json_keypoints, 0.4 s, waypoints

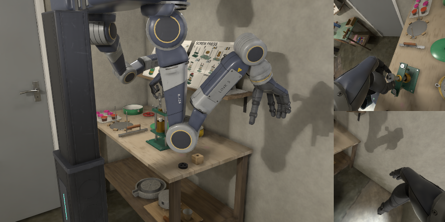R 341 -355 404, 0 0 -100, 100 0 0, 96, tips 15 -12 123, 21 106 124, 4 106 125, -13 107 122, -28 104 102. L 515 442 299, 17 -15 -97, 72 -65 23, 12, tips 15 -28 124, 16 -66 125, 6 -45 63, -10 -42 56, -22 -42 51. Base. Camera -364 -814 656, 57 77 -28, 80 -60 -1
{"right": {"points": [341.7, -354.8, 524.3, 283.5, -354.7, 404.4, 399.5, -354.7, 404.2], "thumb": [14.9, -11.9, 123.1], "index": [21.1, 105.6, 124.2], "middle": [3.9, 106.2, 125.3], "ring": [-12.6, 106.7, 121.6], "little": [-28.2, 104.4, 102.2]}, "left": {"points": [494.9, 460.3, 415.8, 527.1, 431.9, 302.6, 503.7, 453.0, 295.3], "thumb": [15.3, -28.4, 124.1], "index": [15.7, -66.4, 125.3], "middle": [6.1, -45.3, 62.6], "ring": [-10.0, -42.4, 56.1], "little": [-21.8, -41.8, 50.9]}, "base": [0.0, 0.0, 0.000]}

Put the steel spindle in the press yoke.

{"right": {"points": [341.5, -354.9, 524.3, 283.3, -354.8, 404.4, 399.3, -354.7, 404.3]}, "left": {"points": [496.7, 457.3, 416.2, 523.1, 433.9, 301.1, 508.6, 447.0, 296.9], "thumb": [16.9, -44.8, 119.0], "index": [17.9, -49.2, 120.2], "middle": [6.1, -45.3, 62.5], "ring": [-10.4, -41.9, 56.7], "little": [-21.4, -41.8, 50.7]}, "base": [-0.1, -0.1, 0.000]}
